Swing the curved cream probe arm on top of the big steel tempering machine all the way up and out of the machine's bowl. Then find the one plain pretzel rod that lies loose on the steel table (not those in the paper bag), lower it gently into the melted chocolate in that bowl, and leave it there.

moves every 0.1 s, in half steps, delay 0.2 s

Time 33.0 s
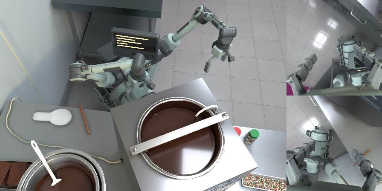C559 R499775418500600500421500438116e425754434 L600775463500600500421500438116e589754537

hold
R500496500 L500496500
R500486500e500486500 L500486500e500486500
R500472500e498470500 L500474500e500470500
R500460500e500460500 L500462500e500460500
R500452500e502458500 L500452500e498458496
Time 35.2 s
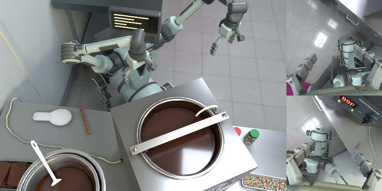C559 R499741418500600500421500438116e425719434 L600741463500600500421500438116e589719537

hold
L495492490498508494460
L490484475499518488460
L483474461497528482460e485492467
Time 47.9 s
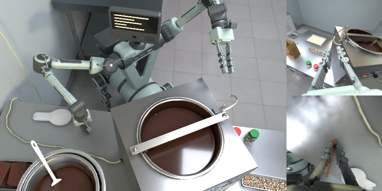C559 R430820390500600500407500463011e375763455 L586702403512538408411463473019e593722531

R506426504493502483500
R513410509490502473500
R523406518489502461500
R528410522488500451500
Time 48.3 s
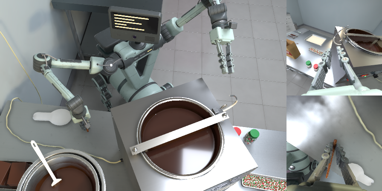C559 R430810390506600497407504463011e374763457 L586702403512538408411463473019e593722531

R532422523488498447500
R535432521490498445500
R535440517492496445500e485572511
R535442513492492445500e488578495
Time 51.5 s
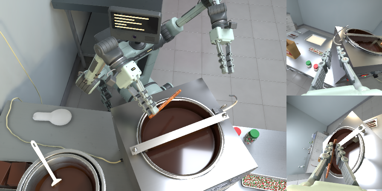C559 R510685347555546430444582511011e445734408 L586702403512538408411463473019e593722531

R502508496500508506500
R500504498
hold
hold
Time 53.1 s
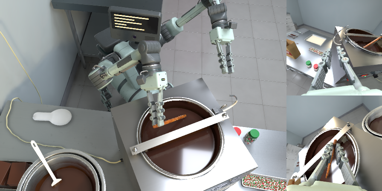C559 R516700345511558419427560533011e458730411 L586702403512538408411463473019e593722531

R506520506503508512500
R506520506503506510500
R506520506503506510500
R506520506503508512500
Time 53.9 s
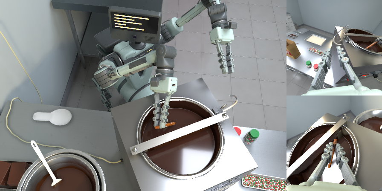C559 R519709347491561421422545544011e464730412 L586702403512538408411463473019e593722531

R502506502
hold
hold
hold
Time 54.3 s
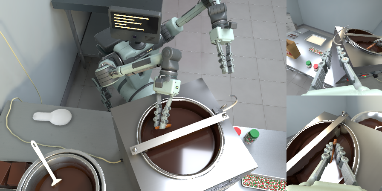C559 R519712348485560422422541547011e465729413 L586702403512538408411463473019e593722531

R500500500500500500522
hold
hold
hold
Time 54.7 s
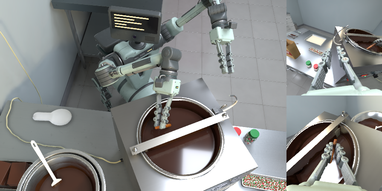C559 R519712348485561422422541547011e465729413 L586702403512538408411463473019e593722531

hold
hold
R500494504
R501482508e506480521
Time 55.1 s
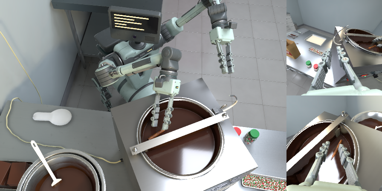C559 R519712348485561422422541547033e465729413 L586702403512538408411463473019e593722531

R505468516
R506456529
R509454543
R511456559
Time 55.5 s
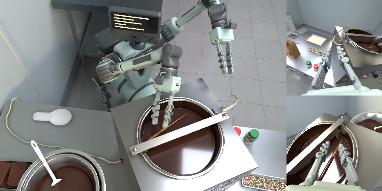C559 R519709349485561422422541547033e466726416 L586702403512538408411463473019e593722531

R516464573
R516474579e504468548
R518484582e495462560
R516484581e497464564
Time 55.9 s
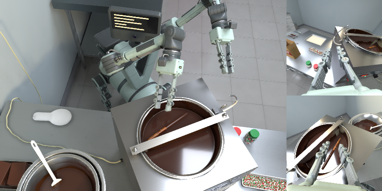C559 R522698363485561422422541547033e471721424 L586702403512538408411463473019e593722531

R516484577e501470560
R513488567e502474554
R510492553e502480546
R509492541e507488535
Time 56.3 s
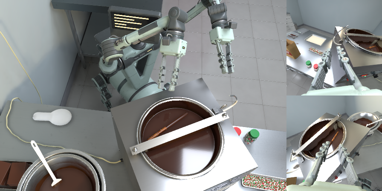C559 R525695380485560421422541546033e470713438 L586702403512538408411463473019e593722531

R506494525e506494521
R503498510e503496508
hold
hold
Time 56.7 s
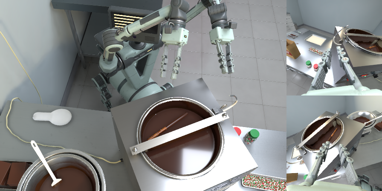C559 R527693390485560422422541546033e471710446 L586702403512537408411463473019e593722531

hold
hold
hold
hold
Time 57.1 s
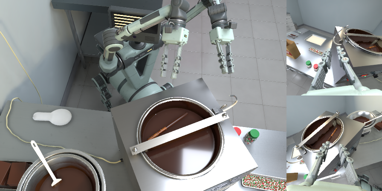C559 R527693390485561422422541547033e471710446 L586702403512538408411463473019e593722531

hold
hold
hold
hold
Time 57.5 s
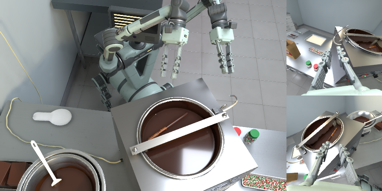C559 R527693390485561422422541547033e471710446 L586702403512537408411463473019e593722531

hold
hold
hold
hold
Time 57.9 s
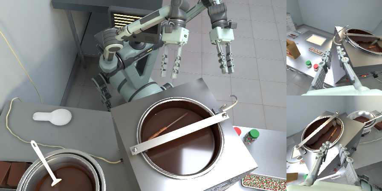C559 R527693390485561422422541547033e471710446 L586702403512537408411463473019e593722531

hold
hold
hold
hold
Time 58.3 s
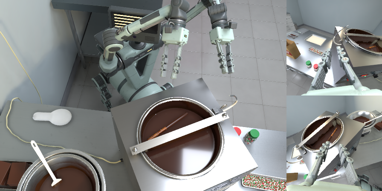C559 R527693390485561422422541547033e471710446 L586702403512537408411463473019e593722531

done
